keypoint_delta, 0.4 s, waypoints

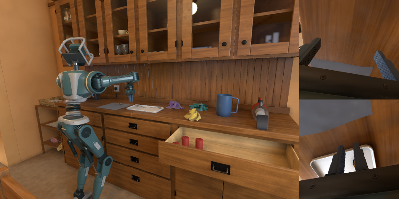R -212 351 1712, 0 100 1, 55 -1 83, 18. L -633 295 1885, 1 100 0, 54 -1 84, 110. Base. Camera 599, -1 20 98, 100 3 0

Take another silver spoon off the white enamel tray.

R592510450500499498501500497 B500500500
